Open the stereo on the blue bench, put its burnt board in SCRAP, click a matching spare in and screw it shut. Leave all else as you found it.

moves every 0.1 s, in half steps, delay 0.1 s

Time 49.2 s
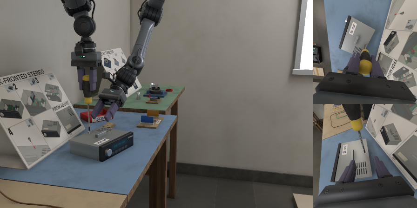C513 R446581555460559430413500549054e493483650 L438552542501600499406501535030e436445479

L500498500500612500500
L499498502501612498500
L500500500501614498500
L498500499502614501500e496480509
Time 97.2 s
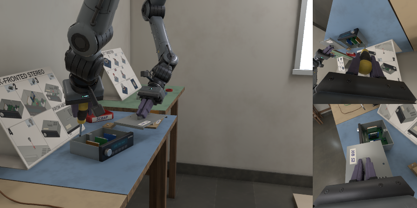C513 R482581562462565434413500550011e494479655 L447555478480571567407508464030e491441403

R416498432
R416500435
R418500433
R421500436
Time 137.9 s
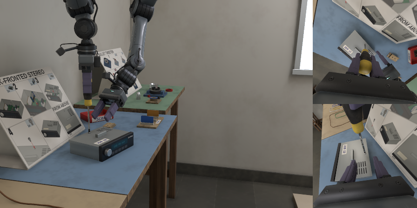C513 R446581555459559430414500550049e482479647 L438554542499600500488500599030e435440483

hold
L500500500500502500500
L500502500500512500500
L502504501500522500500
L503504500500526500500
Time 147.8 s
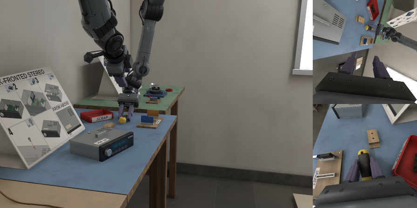C513 R463601620485567427402500520033e494478657 L471541543515566574514425564050e457452430

hold
hold
hold
R501500498
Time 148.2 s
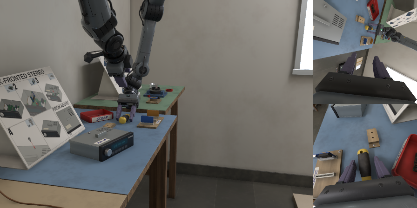C513 R463602620485567427402500520053e494478656 L471541543515566574514425564050e457452430

hold
hold
R500472500
R502440501
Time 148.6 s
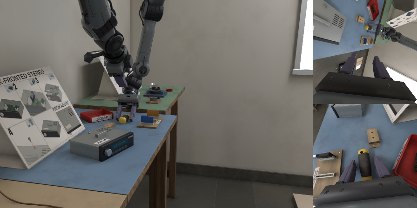C513 R463601620485567427402500520054e494478656 L471541543515566574514425564050e457452430

R510416503500510500500
R525406494497520500500
R544408488494532501500
R550416487494542501500e560436553
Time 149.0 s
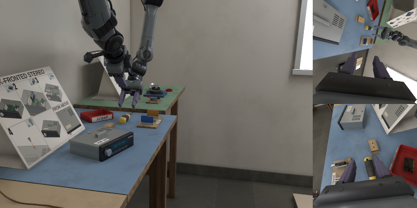C513 R467582619477567429405499531054e495461671 L471541543515566574514425564050e457452430

R544434488496538502500
R529454492496528502500
R515476496497514500500
L500500500
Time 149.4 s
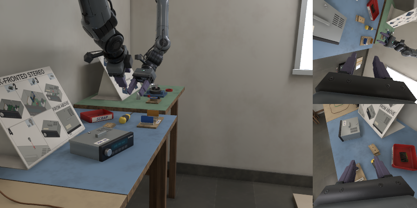C513 R475569617459565436415500553054e506450680 L471541543515566574514425564050e457452430

R500500500
hold
hold
hold
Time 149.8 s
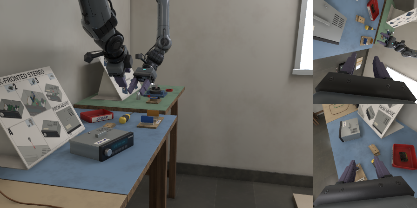C513 R475569617459565436416500554054e507450681 L471541543515566574514425564050e457452430

hold
hold
hold
hold
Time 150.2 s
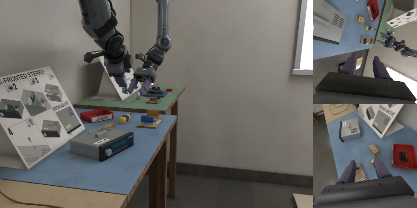C513 R475569617459565436416500554054e507450681 L471541543515566574514425564050e457452430

hold
hold
hold
hold
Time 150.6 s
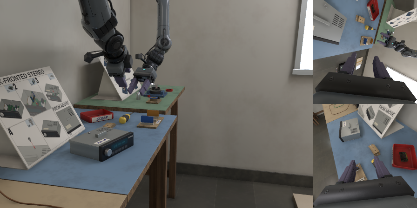C513 R475569617459565436416500554054e507450681 L471541543515566574514425564050e457452430

done
